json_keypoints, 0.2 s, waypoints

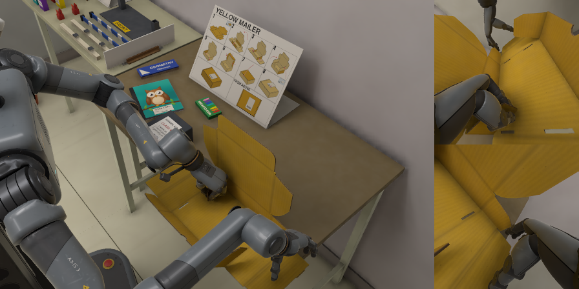R 610 -423 857, 3 -22 -97, 93 37 -6, 96, tips 17 -13 122, 29 104 124, 6 107 125, -18 107 121. L 517 -140 839, 11 10 -99, -67 74 0, 0, tips 16 -28 123, 23 -43 122, 6 -43 122, -14 -43 55. Base. Camera 231 -826 1833, 28 64 -72, 92 -40 0
{"right": {"points": [606.2, -396.1, 973.5, 555.7, -444.4, 860.1, 663.3, -401.5, 853.2], "thumb": [17.0, -12.7, 121.9], "index": [28.9, 104.4, 124.0], "middle": [5.6, 107.0, 124.6], "ring": [-18.0, 106.9, 121.0]}, "left": {"points": [504.5, -152.4, 957.8, 510.7, -132.8, 839.2, 524.1, -147.7, 839.1], "thumb": [16.3, -27.6, 123.4], "index": [23.1, -42.8, 122.0], "middle": [5.6, -42.5, 121.7], "ring": [-13.6, -43.1, 54.7]}, "base": [0.0, 0.0, 0.000]}

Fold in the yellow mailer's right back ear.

{"right": {"points": [611.3, -400.6, 973.2, 571.6, -442.9, 856.6, 662.5, -397.9, 853.4], "thumb": [17.0, -1.9, 123.5], "index": [27.8, 92.7, 124.8], "middle": [5.6, 95.1, 124.6], "ring": [-16.9, 94.9, 121.0]}, "left": {"points": [506.9, -149.2, 941.1, 512.8, -130.4, 822.3, 526.4, -145.4, 822.4], "thumb": [18.3, -41.1, 119.6], "index": [23.2, -41.2, 120.7], "middle": [5.6, -41.9, 121.4], "ring": [-13.5, -43.0, 56.0]}}
